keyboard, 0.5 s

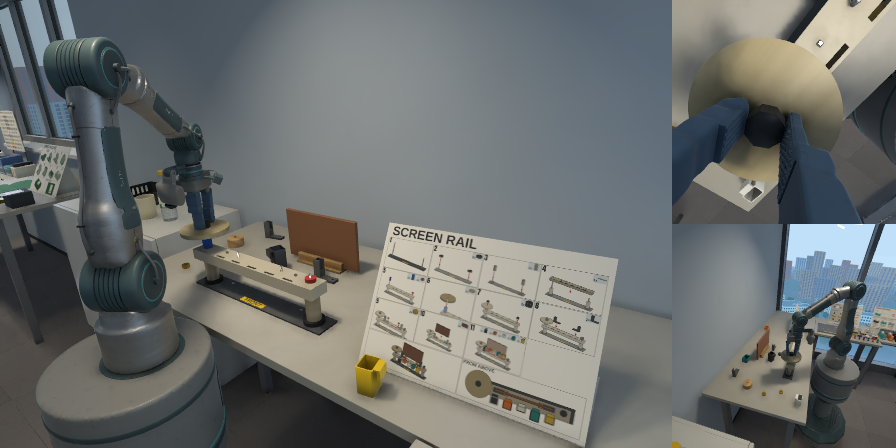R -414 396 1173, 1 100 -1, -28 -1 -96, 32. Base. Camera 588, -2 34 94, 100 7 0

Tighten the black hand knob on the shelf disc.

> a9 w14 e63 x11
